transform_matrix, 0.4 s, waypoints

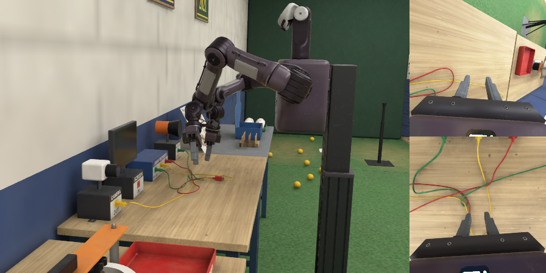R 440 -163 97, 14 1 -99, 8 -100 0, 30. L 442 124 152, -16 55 -82, 1 83 56, 36. Base. Camera 106 1804 558, 17 -97 -18, -98 -18 2
right matrix: 0.986 0.083 0.142 0.440 0.083 -0.997 0.009 -0.163 0.142 0.003 -0.990 0.097; gripper: 0.030
left matrix: -0.987 0.011 -0.162 0.442 -0.082 0.830 0.552 0.124 0.140 0.558 -0.818 0.152; gripper: 0.036
base: 0.000 0.000 0.000

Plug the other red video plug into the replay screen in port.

right matrix: 0.993 0.116 0.029 0.390 0.116 -0.993 0.004 -0.138 0.029 -0.001 -1.000 0.086
left matrix: -0.837 -0.370 -0.404 0.442 -0.520 0.767 0.375 0.124 0.171 0.524 -0.834 0.150
